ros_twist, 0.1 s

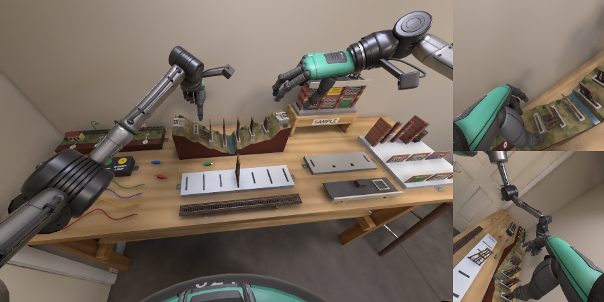R 471 -223 1203, 27 33 -91, 2 94 34, 79, tips 15 -1 124, 24 91 125, 6 95 125, -10 40 67, -21 39 60. L 622 29 1088, 1 2 -100, -100 1 -1, 50, tips 15 -4 124, 15 -93 125, 6 -43 74, -10 -40 66, -21 -39 59. Base. Head -6 46. Camera 89 -8 1437, 68 -7 -73, -10 -99 0

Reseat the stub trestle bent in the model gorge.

right_twist: {linear: {x: 0.000, y: 0.000, z: 0.000}, angular: {x: 0.00, y: 0.00, z: 0.00}}
right_gripper: {position: 0.057}
right_thumb: {thumb_x: 0.000, thumb_y: 0.030, thumb_z: 0.001}
right_index: {index_x: 0.000, index_y: -0.042, index_z: 0.003}
right_middle: {middle_x: 0.000, middle_y: -0.038, middle_z: 0.000}
right_ring: {ring_x: 0.000, ring_y: 0.000, ring_z: 0.000}
right_little: {little_x: 0.000, little_y: 0.000, little_z: 0.000}
left_twist: {linear: {x: 0.009, y: -0.005, z: -0.061}, angular: {x: 0.13, y: 0.03, z: 0.00}}
left_gripper: {position: 0.036}
left_thumb: {thumb_x: 0.000, thumb_y: -0.028, thumb_z: -0.002}
left_index: {index_x: 0.000, index_y: 0.042, index_z: -0.001}
left_middle: {middle_x: 0.000, middle_y: 0.000, middle_z: 0.000}
left_ring: {ring_x: 0.000, ring_y: 0.000, ring_z: 0.000}
left_little: {little_x: 0.000, little_y: 0.000, little_z: 0.000}
cmd_vel: {linear: {x: 0.000, y: 0.000}, angular: {z: 0.00}}
head: {pan: 0.00, tilt: 0.00}
